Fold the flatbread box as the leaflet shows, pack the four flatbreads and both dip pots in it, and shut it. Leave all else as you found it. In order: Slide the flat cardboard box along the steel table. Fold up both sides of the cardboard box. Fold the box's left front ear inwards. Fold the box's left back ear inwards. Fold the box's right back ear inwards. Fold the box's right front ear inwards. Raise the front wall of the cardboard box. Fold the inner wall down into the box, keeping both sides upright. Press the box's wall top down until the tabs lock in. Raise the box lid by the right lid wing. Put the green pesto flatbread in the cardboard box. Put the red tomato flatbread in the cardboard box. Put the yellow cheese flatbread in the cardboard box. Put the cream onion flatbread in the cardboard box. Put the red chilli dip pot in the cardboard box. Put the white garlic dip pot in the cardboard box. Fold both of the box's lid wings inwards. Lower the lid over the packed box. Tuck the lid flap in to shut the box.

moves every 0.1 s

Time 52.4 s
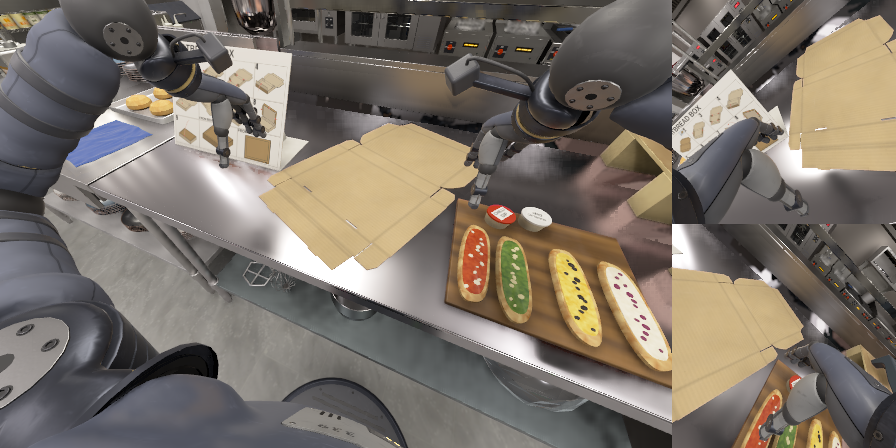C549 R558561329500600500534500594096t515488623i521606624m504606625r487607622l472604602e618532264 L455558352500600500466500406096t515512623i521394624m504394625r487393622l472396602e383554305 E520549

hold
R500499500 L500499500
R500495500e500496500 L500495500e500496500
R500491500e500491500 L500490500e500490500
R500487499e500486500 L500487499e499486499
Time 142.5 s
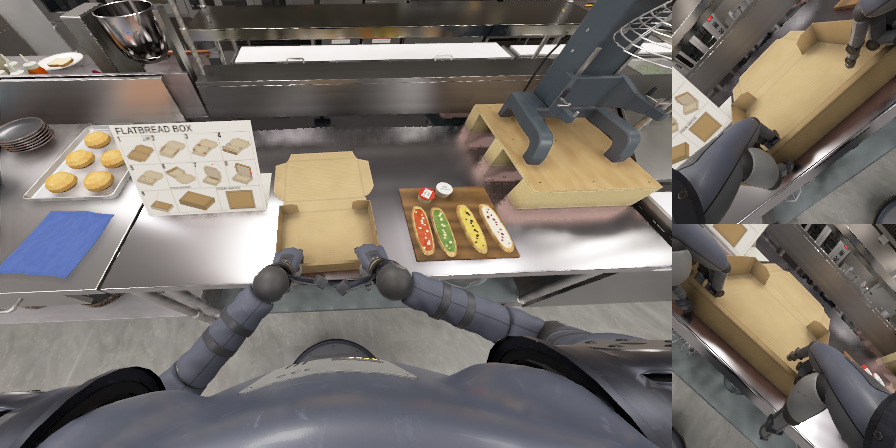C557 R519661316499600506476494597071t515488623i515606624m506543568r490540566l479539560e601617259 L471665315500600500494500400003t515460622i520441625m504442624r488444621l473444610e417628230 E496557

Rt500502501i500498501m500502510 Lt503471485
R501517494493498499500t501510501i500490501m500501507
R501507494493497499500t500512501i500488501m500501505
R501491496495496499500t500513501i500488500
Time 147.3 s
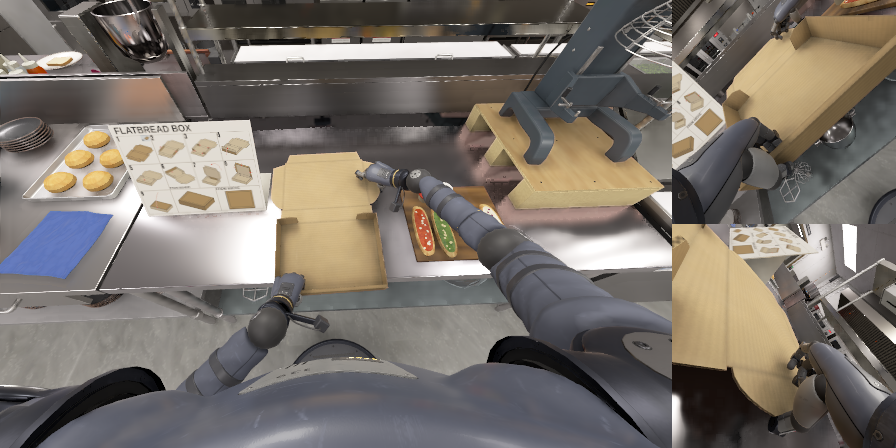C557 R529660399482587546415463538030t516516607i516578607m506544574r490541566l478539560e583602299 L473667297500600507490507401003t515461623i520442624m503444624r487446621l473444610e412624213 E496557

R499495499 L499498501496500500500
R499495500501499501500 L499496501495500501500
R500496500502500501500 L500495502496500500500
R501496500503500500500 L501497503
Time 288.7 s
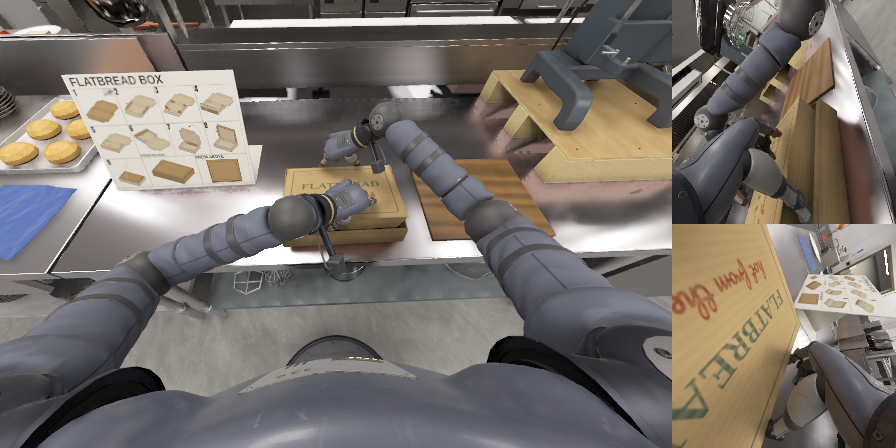C557 R501623382499593537400500496063t515492622i515596626m506544574r490540566l479539560e575593310 L511613331510590542416530455080t518522617i516396624m506456574r490460566l478460559e410603288 E496557

hold
L500502505501501503500
L500503505501501506500
Ri503499500 L501503505501501508500
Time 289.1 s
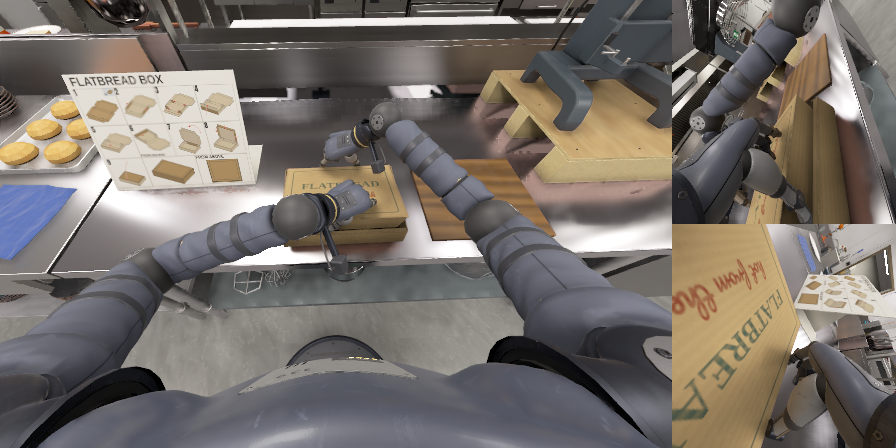C557 R501623382499593537400500496063t515492622i515596626m506544574r490540566l479539560e575593310 L511614331505590542414526455080t518521617i516396624m506456574r490460566l478460559e412603289 E496557

L502504505500500508500
L501504505498500507500
L500504504496500506500i501499500
Ri503500501 L500504503494499505500
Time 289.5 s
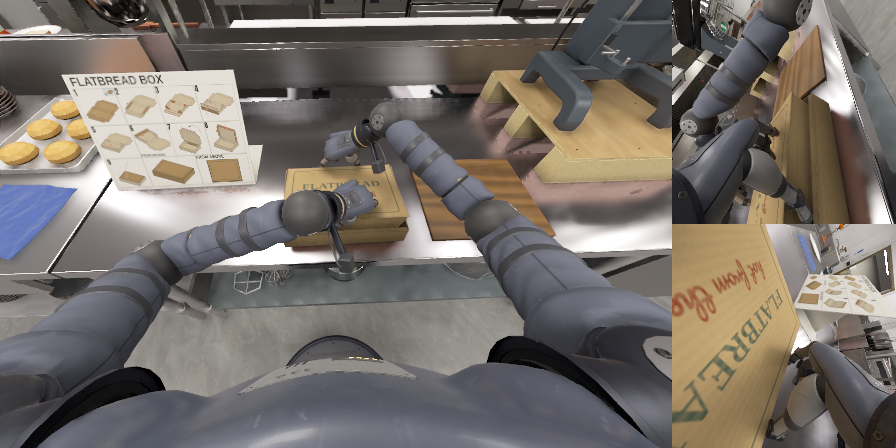C557 R501623383499593537400500496062t514492622i516595626m506544574r490540566l479539560e575593310 L511615331498592540413518453080t518520618i513392623m506456574r490460566l478460559e416601292 E496557

L500504503493497504500i503502501
L499503502491497503500
L499502502489497501500i503503502
L498502502488497499500i502504502
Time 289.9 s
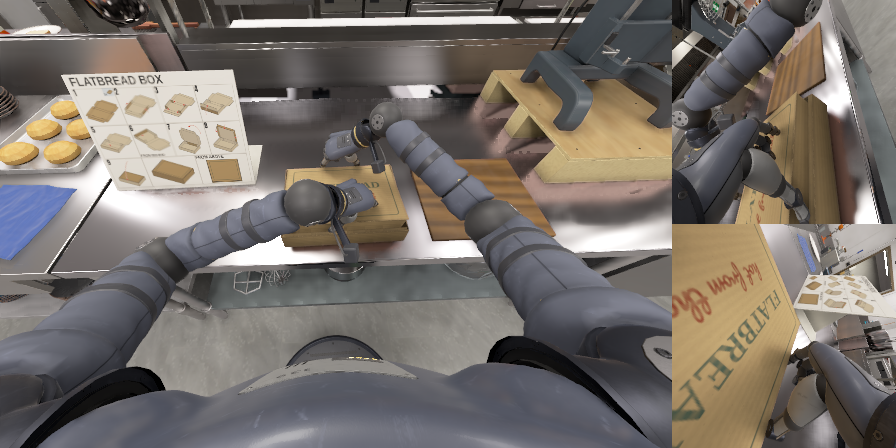C557 R501623382498593537400500496063t515492622i516597626m506544574r490540566l479539560e575593309 L511615330497596529415513448079t515519619i515392623m506456574r490460566l478460559e418601293 E496557

L498501502489498498500i502505502
Ri502499500 L498502501493499499500
Ri502500500 Lt495497501i501505502
Li500506503
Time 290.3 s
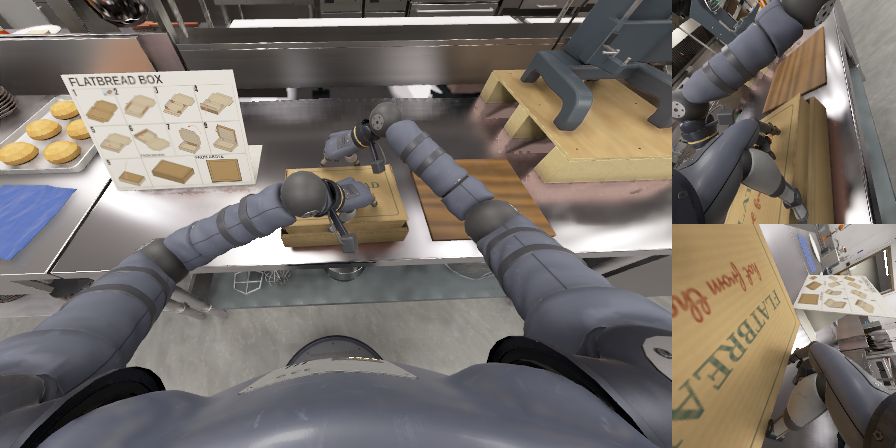C557 R501623382498593537400500496063t515492622i516596626m506544574r490540566l479539560e575593309 L511615330500598520417512445078t513517619i516391623m506456574r490460566l478460559e418601293 E496557

Ri502501500
Li501507503
Lt496498500i500508503
hold
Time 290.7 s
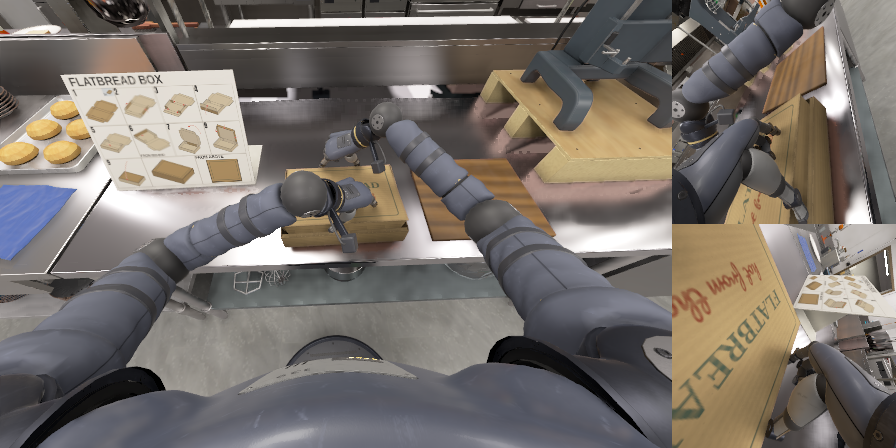C557 R501623382499593537400500496063t515492622i516597626m506544574r490540566l479539560e575593309 L511615330500598520417511446078t513517619i516392623m506456574r490460566l478460559e418601293 E496557

Li500509503
Lt497498501
Ri501500500
L499503501499500504500i500509503
R500502497 L499503501499499507500
R500502497 L499504500499499510500
